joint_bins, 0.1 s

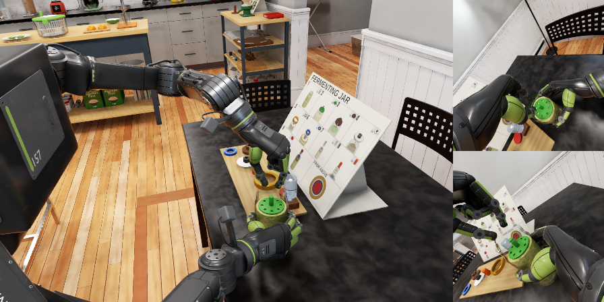R joints 41 34 -78 91 132 16 2, 520 20 90, 17 95 -27, 98 -17 0, 70, tips 15 5 124, 21 90 126, 4 91 125, -13 91 122, -28 87 109. L joints 70 30 -74 103 48 -69 44, 523 24 185, 5 -3 -100, -87 49 -6, 6, tips 15 -31 124, 16 -61 125, 7 -45 64, -10 -41 58, -22 -41 52. Torso joints 395. Base. Camera 390 -559 610, 6 87 -50, 99 -10 -7

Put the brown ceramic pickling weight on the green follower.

128 128 128 128 128 128 128 147 128 128 128 128 128 128 128 128 128 128 128 128 128 128 128 130 134 131 129 135 126 124 67 128 128 128 128 128 128 128 128 131 128 128 128 127 127 127 128 128 128 128
